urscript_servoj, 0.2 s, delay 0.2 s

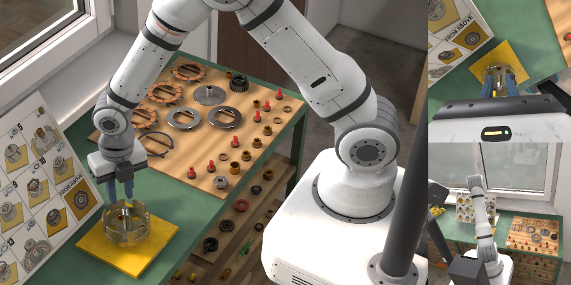R joints -24 36 116 0 28 54, 494 194 112, 0 0 -100, -50 -86 0, 25. Torso joints 533. Base. Camera -192 1011 1192, 37 -65 -66, -86 -51 2
servoj([-0.4189, 0.6302, 2.0192, 0.0040, 0.4880, 0.9440])
rq_move(197)
set_torso([0.533])
set_base([0.000, 0.000, 0.0000])

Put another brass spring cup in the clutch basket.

servoj([-0.2585, 0.5318, 2.1979, 0.0054, 0.4113, 0.7823])
rq_move(183)
set_base([0.000, 0.000, 0.0006])
